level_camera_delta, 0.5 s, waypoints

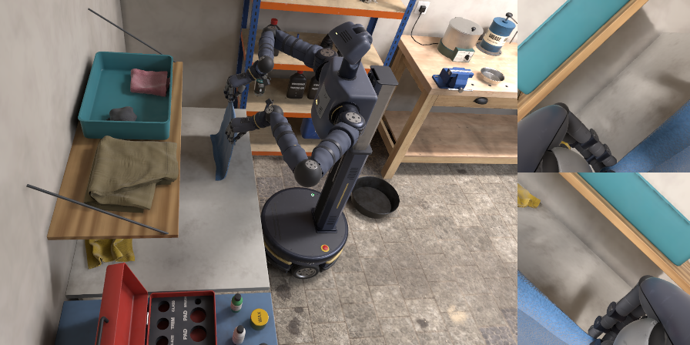R 27 1162 1513, -22 97 -6, -93 -23 -28, 0, tips 15 38 126, 22 53 127, 3 53 127, -13 47 122, -28 49 109. L 49 1164 1261, -22 98 2, 97 22 -9, 0, tips 13 -37 124, 19 -53 126, 4 -52 125, -13 -47 122, -28 -49 109. Base. Camera 2204, 10 73 68, 99 -13 0

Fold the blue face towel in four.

R516438502499500503501t503527489i497484494m501492496r500500500l501500500 L521438501500497503499t504476491i501514494m500506497r500499500l500499500 B500500500
